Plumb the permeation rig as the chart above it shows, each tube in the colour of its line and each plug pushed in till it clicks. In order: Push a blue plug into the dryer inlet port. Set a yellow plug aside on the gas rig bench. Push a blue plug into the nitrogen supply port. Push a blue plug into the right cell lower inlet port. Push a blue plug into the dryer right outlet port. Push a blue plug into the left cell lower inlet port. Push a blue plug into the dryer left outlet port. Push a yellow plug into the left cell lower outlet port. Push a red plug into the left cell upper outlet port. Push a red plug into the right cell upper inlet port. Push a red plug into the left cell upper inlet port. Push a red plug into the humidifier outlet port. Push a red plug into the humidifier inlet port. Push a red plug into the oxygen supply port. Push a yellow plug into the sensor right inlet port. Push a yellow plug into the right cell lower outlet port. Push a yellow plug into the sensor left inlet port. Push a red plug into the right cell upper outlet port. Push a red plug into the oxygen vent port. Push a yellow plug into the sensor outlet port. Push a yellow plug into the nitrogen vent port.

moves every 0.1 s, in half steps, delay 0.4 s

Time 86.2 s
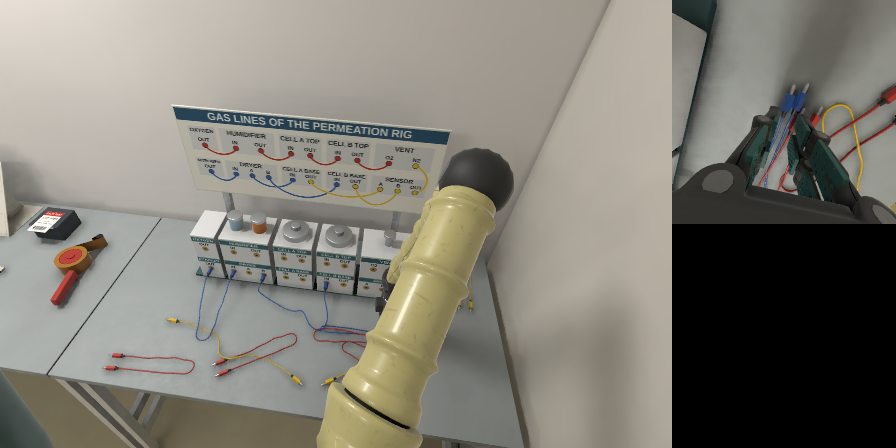C543 R550761410500600500500500400022e561590371

hold
hold
hold
hold
R496498499
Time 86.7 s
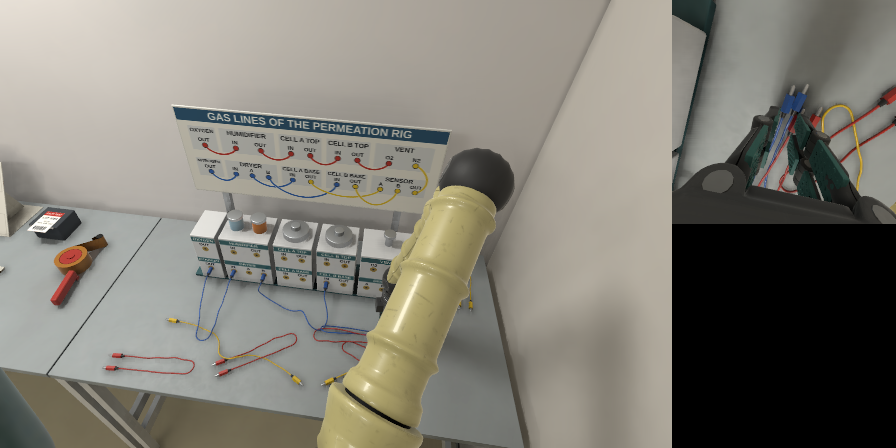C543 R551761410500600500500500400022e561590371

R496496499
hold
R498498499
hold
hold
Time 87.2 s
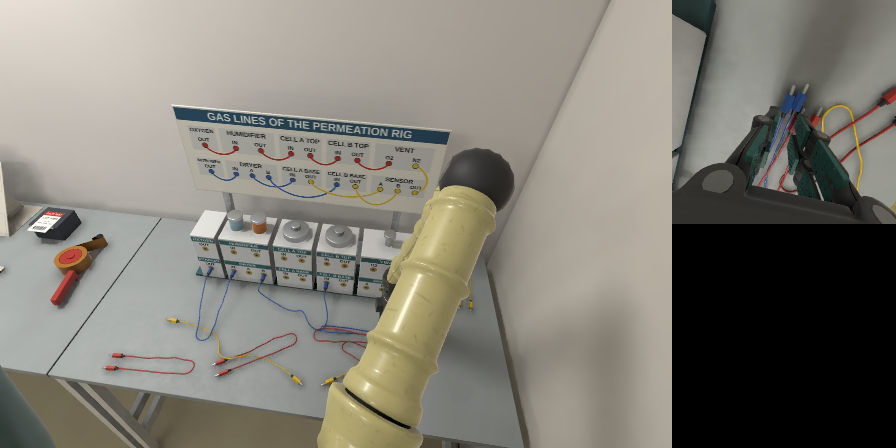C543 R551761410500600500500500400022e561590371

R495504504
R490510507500502503500
R486518509500504503500
R484524511499506504500
R488524509
R495520504
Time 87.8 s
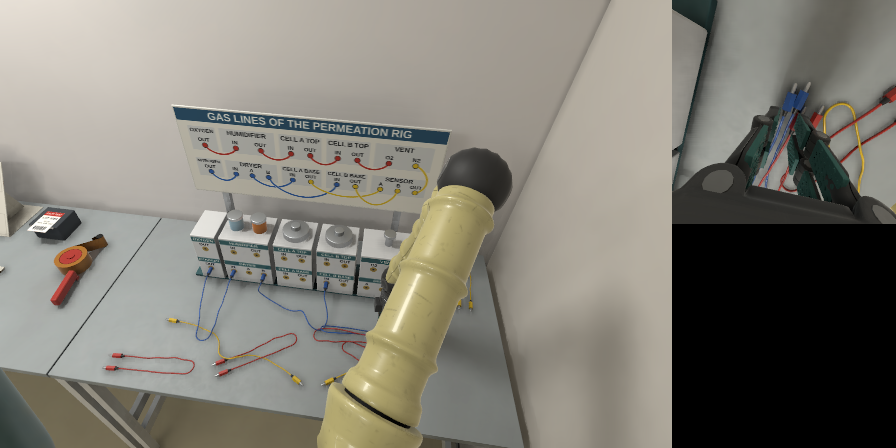C543 R550762411500600500500500400022e560590371

R496516499502500501500
R497508500e504510501
R498504499e506506499
Re503502500
hold
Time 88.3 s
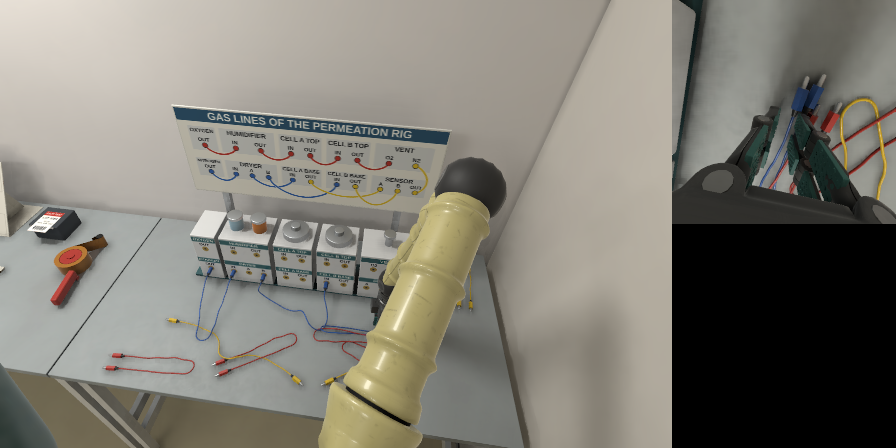C543 R547768413497600499497499400022e561596374

hold
R501500498500500500478
hold
hold
hold
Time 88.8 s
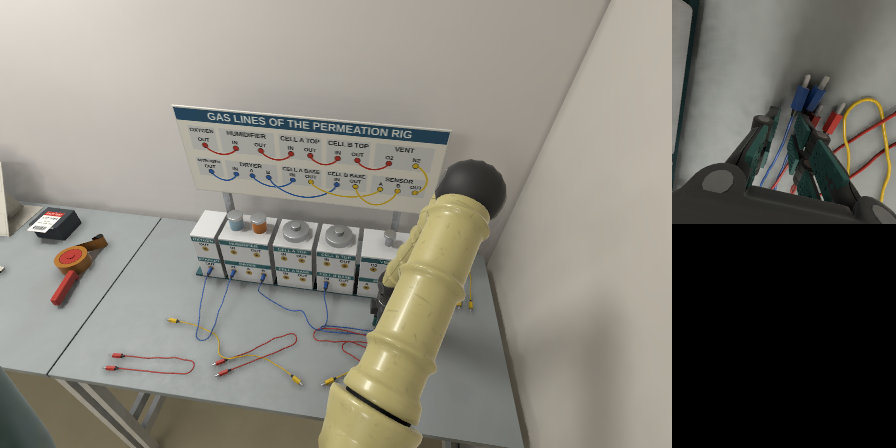C543 R547769413497600500497500400022e561598374

hold
hold
R498500503
R497500510501500498500
R497500518500500497500
R497500525500500497500
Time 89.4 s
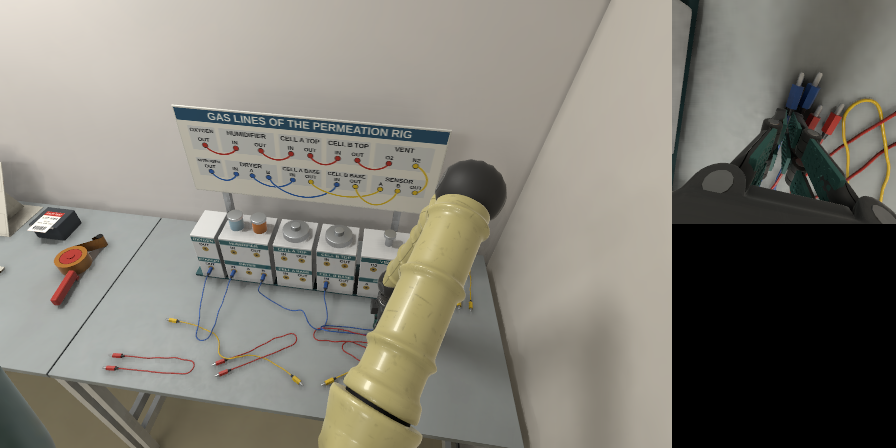C543 R547769413497600500497500400006e561598374

R497500528
R497500520501500498500
R498500513
R498500506501500498500
R500500500501500498520
